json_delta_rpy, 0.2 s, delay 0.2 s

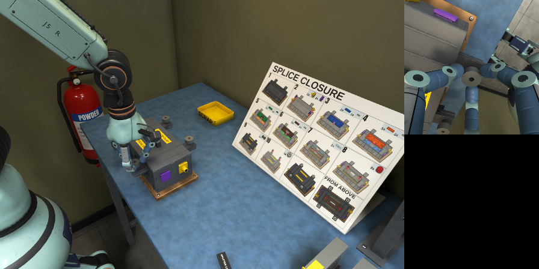R 267 -75 114, 0 0 -100, -99 12 0, 25, tips 0 -20 147, 18 10 147, -18 11 147. Base. Camera 121 -600 581, 46 66 -60, 81 -59 -2

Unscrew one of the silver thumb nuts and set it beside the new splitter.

{"arm": {"position": {"x": 0.2, "y": -0.1, "z": -0.6}, "rotation": {"roll": 0.0, "pitch": -0.1, "yaw": 16.5}, "grip": 0.05, "thumb": {"thumb_x": 0.0, "thumb_y": 3.8, "thumb_z": -2.0}, "index": {"index_x": -2.9, "index_y": -1.9, "index_z": -3.0}, "middle": {"middle_x": 5.3, "middle_y": -3.5, "middle_z": -2.9}}}
